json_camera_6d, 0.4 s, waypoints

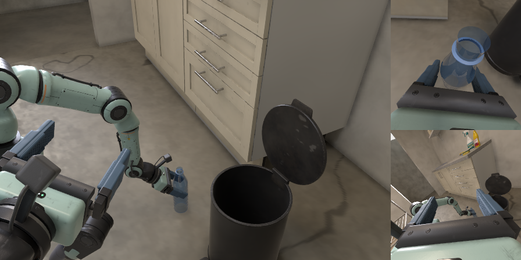R -143 23 449, 21 -55 81, 94 35 0, 94. L -54 225 1375, 75 41 51, 19 62 -77, 74. Camera 1155, 0 -78 -62
{"right": {"position": [-0.143, 0.023, 0.449], "rotation": [0.286, -0.755, -0.590, 0.935, 0.355, -0.001], "gripper": 0.094}, "left": {"position": [-0.054, 0.225, 1.375], "rotation": [0.633, -0.672, -0.385, 0.187, 0.615, -0.766], "gripper": 0.074}}

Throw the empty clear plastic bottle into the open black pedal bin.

{"right": {"position": [-0.143, 0.023, 0.449], "rotation": [0.285, -0.755, -0.590, 0.935, 0.354, -0.002], "gripper": 0.094}, "left": {"position": [-0.054, 0.225, 1.375], "rotation": [0.632, -0.672, -0.385, 0.187, 0.615, -0.766], "gripper": 0.071}}
